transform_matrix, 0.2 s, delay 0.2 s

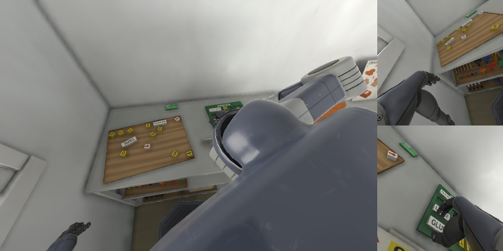R 281 -561 76, -3 -11 -99, 80 -60 4, 43, tips 15 18 124, 24 76 125, 6 75 125, -10 41 66, -21 39 59. L 279 210 154, 0 0 -100, -94 33 0, 96, tips 15 12 123, 21 -106 124, 4 -106 125, -13 -107 122, -28 -104 102. Base. Head -47 52. Camera 82 -57 705, 42 -45 -79, -73 -69 0
right matrix: 0.597 0.802 -0.031 0.281 0.795 -0.596 -0.114 -0.561 -0.110 0.043 -0.993 0.076; gripper: 0.043; thumb: 0.015 0.018 0.124; index: 0.024 0.076 0.125; middle: 0.006 0.075 0.125; ring: -0.010 0.041 0.066; little: -0.021 0.039 0.059
left matrix: -0.328 -0.945 0.000 0.279 -0.945 0.328 0.001 0.210 -0.001 0.000 -1.000 0.154; gripper: 0.096; thumb: 0.015 0.012 0.123; index: 0.021 -0.106 0.124; middle: 0.004 -0.106 0.125; ring: -0.013 -0.107 0.122; little: -0.028 -0.104 0.102
base: 0.000 0.000 0.000
head: -0.815 0.908

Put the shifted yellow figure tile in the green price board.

right matrix: 0.622 0.782 -0.030 0.340 0.778 -0.622 -0.086 -0.461 -0.086 0.031 -0.996 0.076; gripper: 0.042
left matrix: -0.328 -0.945 0.000 0.280 -0.945 0.328 0.000 0.210 0.000 0.000 -1.000 0.153
head: -0.814 0.907
